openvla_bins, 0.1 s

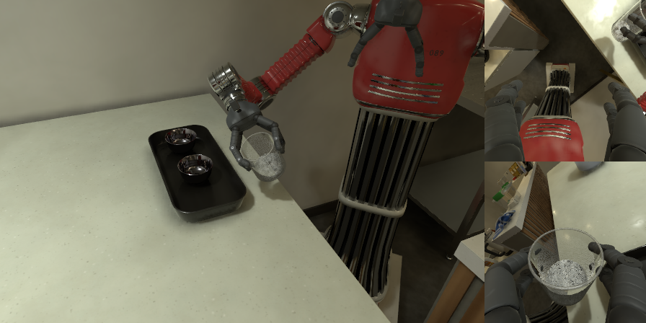R 52 -14 903, 42 86 -28, -88 46 10, 71, tips 18 -43 146, 18 43 147, -18 48 146, -18 -46 146. L 333 -227 844, -1 81 58, -92 -23 31, 126, tips 18 74 147, 18 -74 147, -18 -74 147, -18 74 147. Camera 1652, 1 -81 -58

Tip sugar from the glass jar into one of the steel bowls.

121 124 135 134 140 125 113 128 128 128 128 128 128 128 128 128 128 128 128 128 128 128 128 128 128 255 128 128 128 128 128 128 128 128 128 128 128 128
